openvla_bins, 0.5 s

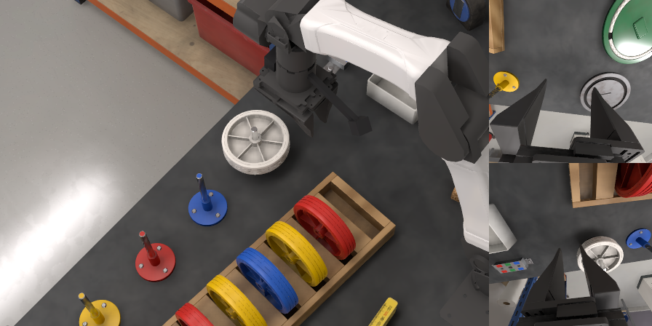R 111 -60 1259, 4 46 89, -66 68 -32, 30. L -275 342 1074, 9 52 85, -65 68 -35, 75. Camera 1996, -8 -48 -88

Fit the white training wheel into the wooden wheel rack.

94 150 123 153 50 124 103 128 128 128 128 128 128 255
